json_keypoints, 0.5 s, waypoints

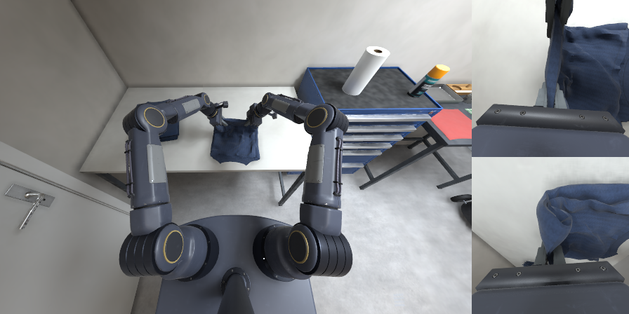R 698 -60 930, 25 46 -85, -96 0 -29, 9. L 698 61 930, 26 -45 -86, -96 0 -29, 9. Base. Head 0 57. Camera 45 0 1587, 54 0 -84, 0 -100 0
{"right": {"points": [667.2, -114.7, 1032.2, 711.7, -59.9, 934.1, 683.6, -59.9, 925.7]}, "left": {"points": [666.9, 114.8, 1032.7, 683.4, 60.7, 925.9, 711.7, 60.7, 934.3]}, "base": [0.0, 0.0, 0.000], "head": [0.000, 0.999]}

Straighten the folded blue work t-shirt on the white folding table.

{"right": {"points": [703.0, -113.6, 982.4, 751.5, -59.3, 886.1, 727.7, -59.5, 877.4]}, "left": {"points": [702.8, 115.6, 983.6, 727.8, 61.3, 878.8, 751.3, 61.3, 887.4]}}
